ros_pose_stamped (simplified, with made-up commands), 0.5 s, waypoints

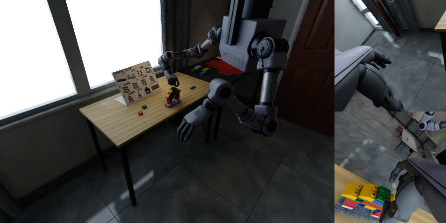R 313 -373 163, 1 6 -100, -35 93 5, 26, tips 15 18 108, 23 74 110, 5 44 74, -11 40 66, -27 38 59. L 460 340 288, 0 0 -100, -100 0 0, 96, tips 15 12 123, 26 -105 124, 5 -106 125, -16 -106 122, -40 -102 103. Base. Camera 725 876 789, -23 -80 -55, -96 29 -1
right_pose: {position: {x: 0.3132, y: -0.3734, z: 0.1633}, orientation: {x: -0.179, y: 0.983, z: 0.029, w: 0.008}}
right_gripper: {position: 0.0258}
right_thumb: {thumb_x: 0.0155, thumb_y: 0.0180, thumb_z: 0.1083}
right_index: {index_x: 0.0234, index_y: 0.0741, index_z: 0.1098}
right_middle: {middle_x: 0.0050, middle_y: 0.0437, middle_z: 0.0743}
right_ring: {ring_x: -0.0113, ring_y: 0.0402, ring_z: 0.0659}
right_little: {little_x: -0.0271, little_y: 0.0380, little_z: 0.0592}
left_pose: {position: {x: 0.4600, y: 0.3398, z: 0.2877}, orientation: {x: -0.707, y: 0.707, z: 0.000, w: 0.000}}
left_gripper: {position: 0.0960}
left_thumb: {thumb_x: 0.0150, thumb_y: 0.0120, thumb_z: 0.1231}
left_index: {index_x: 0.0259, index_y: -0.1054, index_z: 0.1244}
left_middle: {middle_x: 0.0050, middle_y: -0.1062, middle_z: 0.1253}
left_ring: {ring_x: -0.0161, ring_y: -0.1063, ring_z: 0.1217}
left_little: {little_x: -0.0397, little_y: -0.1020, little_z: 0.1032}
base: {forward: 0.0000, left: 0.0000, turn_left: 0.000}

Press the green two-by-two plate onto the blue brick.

right_pose: {position: {x: 0.3171, y: -0.3717, z: 0.1762}, orientation: {x: -0.177, y: 0.979, z: 0.102, w: -0.017}}
right_gripper: {position: 0.0263}
right_thumb: {thumb_x: 0.0158, thumb_y: 0.0173, thumb_z: 0.1085}
right_index: {index_x: 0.0235, index_y: 0.0741, index_z: 0.1099}
right_middle: {middle_x: 0.0050, middle_y: 0.0440, middle_z: 0.0743}
right_ring: {ring_x: -0.0114, ring_y: 0.0402, ring_z: 0.0660}
right_little: {little_x: -0.0272, little_y: 0.0380, little_z: 0.0593}
left_pose: {position: {x: 0.4600, y: 0.3400, z: 0.2878}, orientation: {x: -0.707, y: 0.707, z: -0.001, w: 0.000}}
base: {forward: 0.0001, left: 0.0001, turn_left: 0.000}
